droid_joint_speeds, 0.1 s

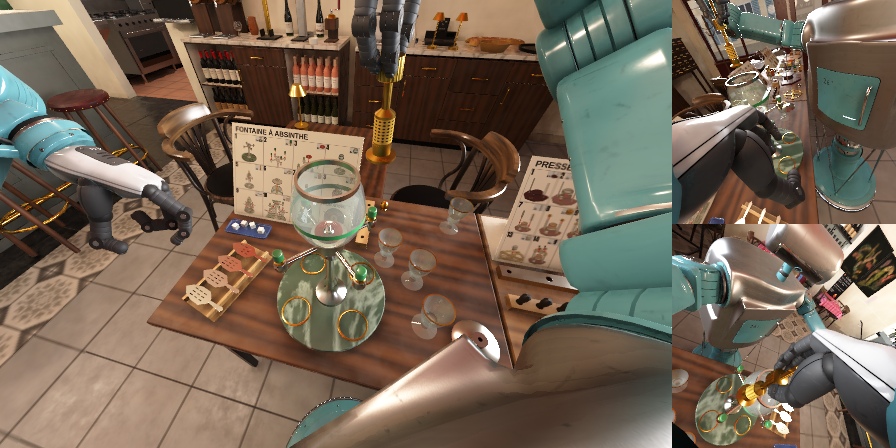R joints 122 42 -65 81 142 -115 -48, 376 -216 519, -1 -5 -100, -49 87 -4, 19, tips 15 30 124, 24 65 125, 6 64 125. L joints 81 20 -44 78 113 -115 -25, 420 105 328, -46 13 -88, 26 97 1, 34, tips 15 -13 111, 16 -81 111, 6 -43 74. Torso joints 280. Base. Camera 149 -36 574, 60 -30 -74, -45 -89 0

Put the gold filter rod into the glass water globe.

[-0.02, -0.53, -0.01, -0.26, -0.04, 0.19, -0.08, 0.96, 0.000, 0.000, 0.000, 0.000, 0.000, 0.000, 0.000, 0.000, 0.000, -0.01, 0.00, 0.00, 0.01, 0.00, 0.01, 0.00, 0.64, 0.000, 0.000, 0.000, 0.000, 0.000, 0.000, 0.000, 0.000, 0.000, 0.002, 0.000, 0.000, 0.00]
